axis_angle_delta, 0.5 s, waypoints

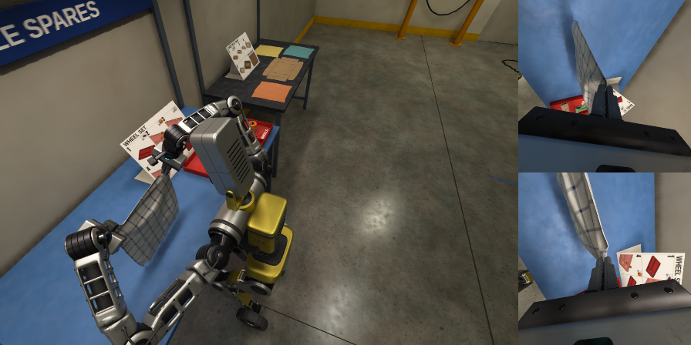R 357 18 316, 43 11 -90, 90 2 44, 2. L 351 299 313, 45 -42 -79, 87 3 48, 2. Base. Camera -219 475 1005, 25 -63 -74, -93 -37 0

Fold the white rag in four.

right position: 3.4 -0.1 -3.3; gripper: 0.4
left position: 3.4 0.2 -3.4; rotation: 0.31 0.93 -0.19 1.0; gripper: 0.3
base: 0.0 0.0 0.0
